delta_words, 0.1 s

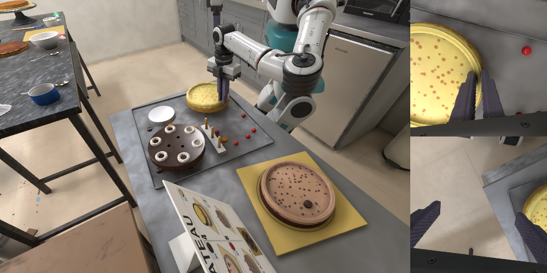R 43 327 1000, 0 100 0, -8 0 -100, 128. L 54 480 692, 0 100 0, 73 0 -69, 10. Base. Camera 545, -3 71 70, 100 5 0

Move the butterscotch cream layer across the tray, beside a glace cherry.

L right 0 tipaway 0 open 27 B500500500
